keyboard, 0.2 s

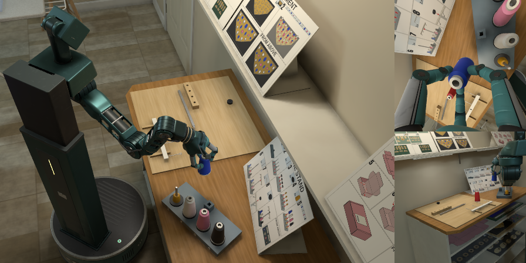R 71 1210 959, 32 94 7, -95 33 -2, 34, tips 0 -25 152, 22 13 151, -22 13 152. Base. Camera 1440, 3 74 67, 100 -4 0

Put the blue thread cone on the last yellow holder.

> a39 r3 s24 k1 e2 j1 x15
